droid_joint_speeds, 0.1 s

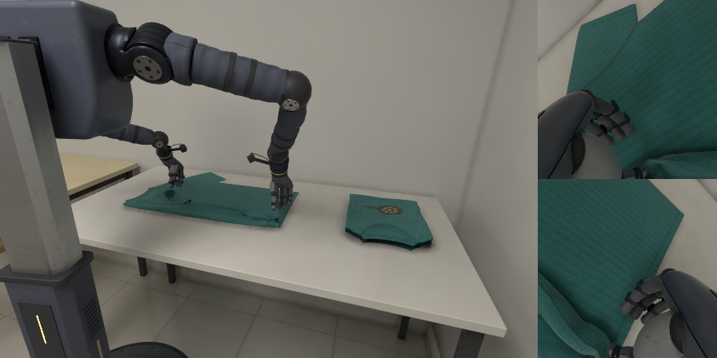R joints 36 76 -81 89 59 -31 41, 389 -485 58, -31 6 -95, 93 -17 -32, 36, tips 15 21 124, 21 73 125, 4 73 126, -12 73 122, -28 75 109. L joints 55 6 -89 59 39 -55 57, 564 -21 55, -22 4 -97, -96 18 23, 36, tips 15 -21 124, 21 -72 125, 4 -72 125, -13 -73 122, -28 -75 109. Torso joints 872. Base. Camera -639 -564 539, 94 10 -34, 11 -99 1

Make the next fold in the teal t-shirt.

[0.04, 0.23, 0.12, 0.37, -0.28, 0.02, 0.20, 0.62, 0.000, 0.000, 0.000, 0.000, 0.000, 0.000, 0.000, 0.000, 0.000, 0.000, 0.000, 0.000, 0.000, 0.000, 0.000, 0.15, 0.20, -0.02, 0.47, -0.14, -0.21, 0.36, 0.63, 0.000, 0.000, 0.000, 0.000, 0.000, 0.000, 0.000, 0.000, 0.000, 0.000, 0.000, 0.000, 0.000, 0.000, 0.000, -0.006, 0.000, 0.000, 0.00]
